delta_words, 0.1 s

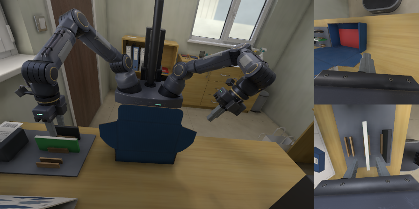R -331 422 432, 0 100 -1, -3 1 100, 45. L 261 335 482, -47 88 3, 88 47 -5, 0. Base. Camera 560, 7 53 85, 99 -12 0

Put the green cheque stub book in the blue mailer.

R left 7 down 22 tipaway 0 L right 0 tipaway 0
